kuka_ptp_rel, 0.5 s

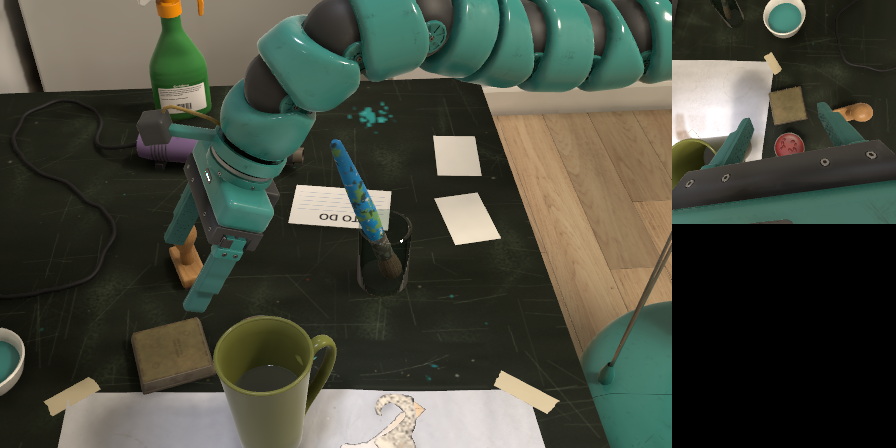R joints -15 24 24 9 12 -28 4, 828 -443 884, 43 -25 -87, -49 -87 1, 85. Torso joints 594. Camera 1157 37 1457, -55 -48 -68, -66 75 0

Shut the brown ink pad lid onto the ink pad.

END
